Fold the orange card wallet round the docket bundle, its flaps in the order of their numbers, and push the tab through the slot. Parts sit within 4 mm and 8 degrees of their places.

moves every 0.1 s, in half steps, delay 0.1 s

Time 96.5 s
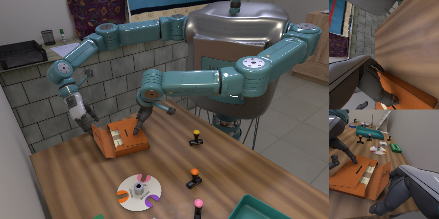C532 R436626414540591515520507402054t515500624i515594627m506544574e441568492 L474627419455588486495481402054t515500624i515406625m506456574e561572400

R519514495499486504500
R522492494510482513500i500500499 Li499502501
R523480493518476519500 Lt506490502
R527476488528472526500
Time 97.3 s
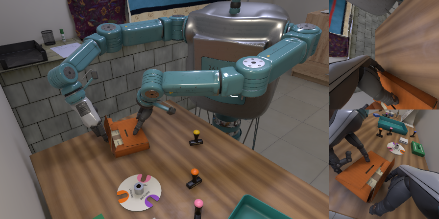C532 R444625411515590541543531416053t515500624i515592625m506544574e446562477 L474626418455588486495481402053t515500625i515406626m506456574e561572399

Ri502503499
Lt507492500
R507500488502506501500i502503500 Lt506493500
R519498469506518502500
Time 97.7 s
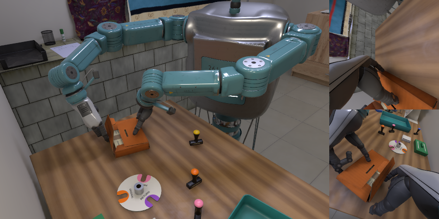C532 R444624411512589543543534417054t515500624i515593625m506544574e447561475 L474626418455588485495481402054t515500625i515406626m506456574e561572399

R526498460504532501500
R529500462500544500500i501503500 Li499502500
R527502475496550499500
R522504484490552500500e478482544
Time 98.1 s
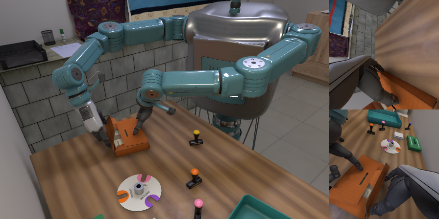C532 R449624405521588542525537410055t514499624i516594625m506544574e448560473 L474627418455588486495482402054t515500624i515406626m506456574e561572399

R518504494488552499500i500499500e478478551
R517504501488548499500t503502500i499498500 Li500502499
R512506501493534499500t504503500
R504504501496516499500
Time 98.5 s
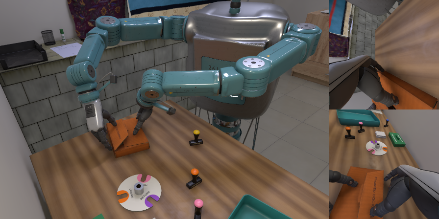C532 R454624402533591526490530405056t513498624i516595625m506544574e444557483 L474627419455588486495482402054t515500624i515406625m506456574e561572400

Rt504503501
Li499501501
hold
Li499502501
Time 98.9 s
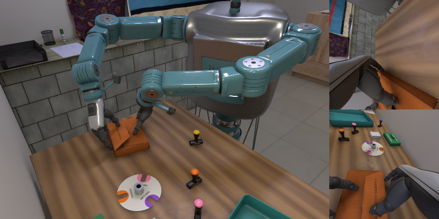C532 R455624402535591522484529406054t515500624i515594625m506544574e443556485 L474627419455588485495481402054t515501624i515407625m506456574e561572400

R497504498 Lt507492501
R494506495496498502500
R492506494493496502500
R494506495492496501500t500503500
hold
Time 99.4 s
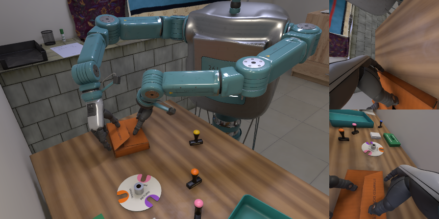C532 R454625402534592520485527405055t518499625i515594625m506544574e443557485 L474627419455588486495482402054t515500624i515407625m506456574e561572400

R496504499497498500500t498503500
R496504499t497503500
Li500501500
Rt496503500 Lt507491501
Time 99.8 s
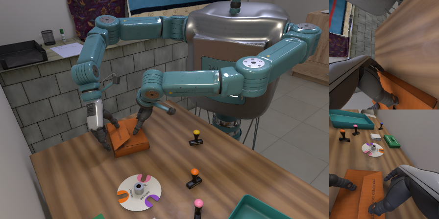C532 R454625401534592519487524404055t518499624i515594625m506544574e443557485 L474627419455588486495482402054t515500624i515407625m506456574e561572400

hold
Rt496503501 L498510499504502501500
L497506498505506504500
R498506499 L497504498505514509500
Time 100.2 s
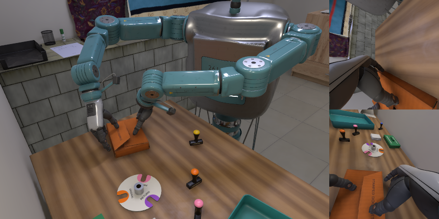C532 R454625401534592519487524404054t516500624i515594625m506544574e443557485 L474626419454588486495482402054t515500624i515407625m506456574e561573399

Rt497502500 L494506498506526515500
R497508500t497502500 L491510498506530515500
L492510501507524511500t501494501
L494510501507518508500
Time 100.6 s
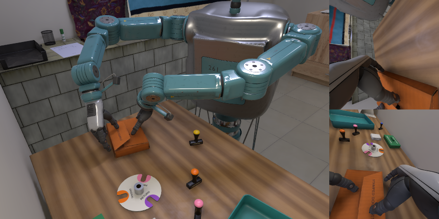C532 R454625401534592519487524404054t515500625i515594625m506544574e443557485 L473626418445583495482482403052t519498625i515407625m506456574e561575400

R497510500 L494510501505516506500t500494501i500500501
L494510501504514505500t498495500i500499500
R496510502t497503499 L493510502505512504500
R496510502 L493510502506510502500t497496500
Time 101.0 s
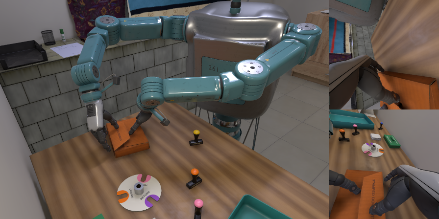C532 R454625401534592519487525404055t515499625i515594625m506544574e443557485 L472626418441580502472482406051t519498625i515407626m506456574e560576401

R496508502497500500500 Lt497496501
Rt499503500
Rt500503501 Lt498496500
L498506503t498497500
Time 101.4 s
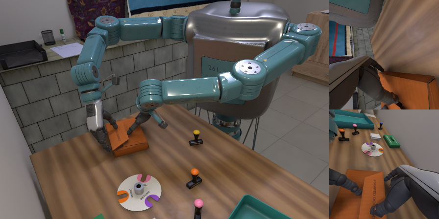C532 R453625401534592518487524404054t513500624i515594625m506544574e443558485 L471626418440580505469483406052t517498625i515406625m506456574e559576403

Rt501503501 Lt498497500
Lt497498500
R502508501499504502500t502504501 L498506503501500498500
R504510501499512504500 L498506503501498498500
R505510504497516508500 L499504502503496500500
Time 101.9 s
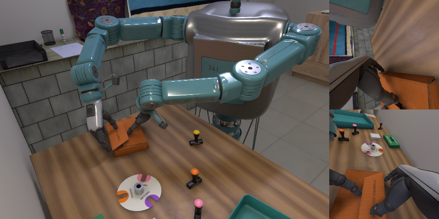C532 R453625401533592518486524404055t513499624i515594625m506544574e443557485 L472627418440580505470483406053t516499625i515406625m506456574e559577402

R505512506494516505500t504504501 L500504503503496500500t498498500
R505518506489510504500t506505501 L500504503503496500500
R505522506485504503500 Lt499499500e501496496
R505524506486500502500t507506501e494506518 L498504499500500500500
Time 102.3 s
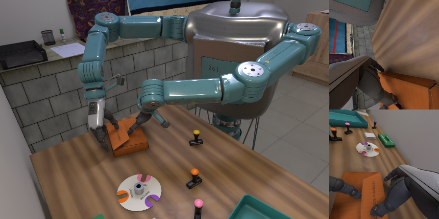C532 R454625401531594512476520405056t511498624i515594625m506544574e442555488 L472627419440580503474483405052t514499625i515406625m506456574e561577401

Rt506506501 Lt501499500
R503516502501502498500t506507501 Lt502500500
R502508501510504497500t506507501
R502502501512504497500t505507501 Lt503500500
